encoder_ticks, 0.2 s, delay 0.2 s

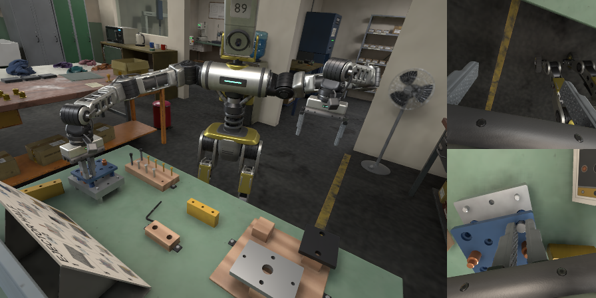R joints 78 40 -76 49 -101 89 -65, 576 -372 108, 0 0 -100, 96 -29 0, 12. L joints 142 71 -125 112 110 -98 22, 366 340 292, 0 0 -100, -26 -97 0, 110. Torso joints 469. Base. Camera 1112 176 590, -87 -16 -47, -23 97 9
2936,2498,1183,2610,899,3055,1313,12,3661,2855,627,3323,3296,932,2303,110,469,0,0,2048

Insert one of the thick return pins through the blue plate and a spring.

2932,2497,1182,2608,899,3051,1312,0,3661,2855,627,3323,3296,932,2303,110,469,0,0,2048
